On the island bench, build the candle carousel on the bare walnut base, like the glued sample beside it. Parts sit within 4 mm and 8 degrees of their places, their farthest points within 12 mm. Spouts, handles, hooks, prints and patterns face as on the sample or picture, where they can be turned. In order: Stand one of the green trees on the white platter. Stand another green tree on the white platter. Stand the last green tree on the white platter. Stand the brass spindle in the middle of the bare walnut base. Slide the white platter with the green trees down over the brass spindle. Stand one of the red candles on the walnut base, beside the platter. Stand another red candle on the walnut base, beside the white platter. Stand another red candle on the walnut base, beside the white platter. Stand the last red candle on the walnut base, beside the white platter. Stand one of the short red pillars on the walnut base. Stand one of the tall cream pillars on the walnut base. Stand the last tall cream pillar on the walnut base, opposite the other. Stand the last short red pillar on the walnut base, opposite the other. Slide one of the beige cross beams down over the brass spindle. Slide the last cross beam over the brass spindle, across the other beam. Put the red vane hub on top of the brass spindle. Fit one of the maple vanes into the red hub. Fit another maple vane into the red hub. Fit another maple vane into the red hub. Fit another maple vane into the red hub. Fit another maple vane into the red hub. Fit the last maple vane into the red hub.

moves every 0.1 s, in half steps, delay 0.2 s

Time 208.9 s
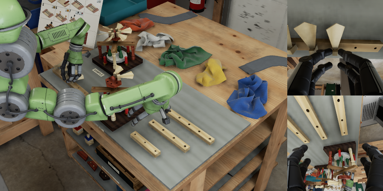C539 R502713484476587544412500452124t519430647i518570647m482570646r482430646e442671445 L408738572471592474567500426010t518513647i518486647m482487646r482514646e371665536

Lt500501499m500505500r500495500
Lm500506500r500494500
Lr500495500
Lt500489496i500516493m500512493r500487493
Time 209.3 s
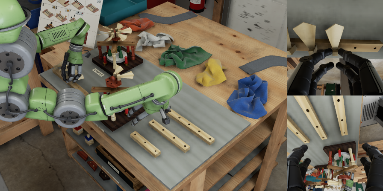C539 R502713484476587544412500452124t519430647i518570647m482570646r482430646e442671445 L408738572471592473567499426010t519513647i518487647m482492647r482509647e371665536

Lt500480491i500529485m500525484r500475484
Lt500473485i500538476m500534475r500466475
L498496499m500533477r500468477
L498490499r500468477
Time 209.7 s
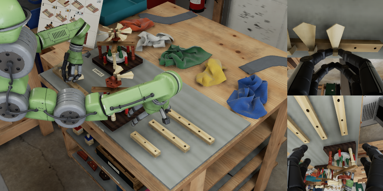C539 R502713484476587544412500452124t519430647i518570647m482570646r482430646e442671445 L408738572471592473567499426006t518511646i518489646m482495645r482505645e371665536

L498484499
L496478498
L505466498500494500500
L517450496500486500500
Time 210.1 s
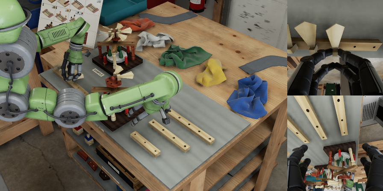C539 R502713484476587544412500452124t519430647i518570647m482570646r482430646e442671445 L408737572471592473568500426005t518510646i518489646m482495645r482504645e371664536

L539436491500470500500
L563430482500452500500
L582430473502440501500
L590432463500434500500
